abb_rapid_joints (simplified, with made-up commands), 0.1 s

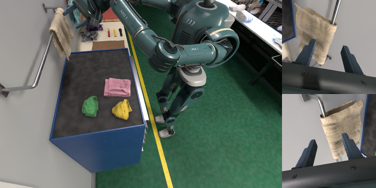R joints 87 41 -54 89 -120 68 124, 656 -202 1342, 84 27 -48, -50 0 -87, 55. L joints 103 22 -77 82 57 -64 -33, 655 24 1345, 83 -28 -49, 51 1 86, 55. Torso joints 502. Base. Camera 495 691 1639, -15 -60 -79, -98 18 4
T_ROB_R: MoveAbsJ [87.1,41.5,-54.2,89.0,-119.7,67.8,123.7], v10, fine, tool0;
T_ROB_R: g_MoveTo 54.5;
T_ROB_L: MoveAbsJ [102.8,21.8,-77.3,81.8,57.1,-64.3,-32.6], v10, fine, tool0;
T_ROB_L: g_MoveTo 55.2;
Set_torso [502.4];
Set_base [0.0,0.0,0.0];

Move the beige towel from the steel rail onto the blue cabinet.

T_ROB_R: MoveAbsJ [87.1,41.3,-54.3,88.9,-119.9,67.9,123.8], v150, fine, tool0;
T_ROB_L: MoveAbsJ [102.8,22.1,-77.2,82.1,57.2,-64.3,-32.6], v150, fine, tool0;
Set_base [0.2,-23.7,0.0];
